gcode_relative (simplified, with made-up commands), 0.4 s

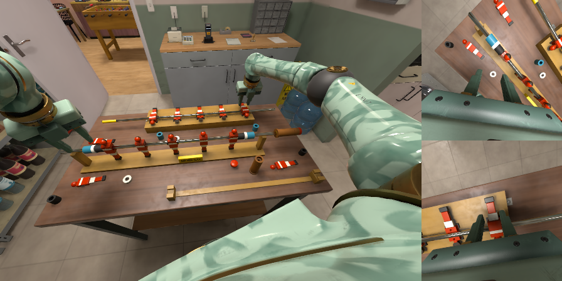R 630 -434 81, 18 -5 -98, -27 -96 0, 34. L 500 219 212, 19 6 -98, 32 -95 0, 42. Base. Head -23 50. Camera 125 -30 523, 59 -25 -77, -39 -92 0

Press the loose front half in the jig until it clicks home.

T1 G91 G1 X-22.3 Y6.9 Z1.9 A0.0 B0.0 C0.0 S2.7
T2 G91 G1 X0.0 Y0.0 Z0.0 A0.0 B0.0 C0.0 S42.8
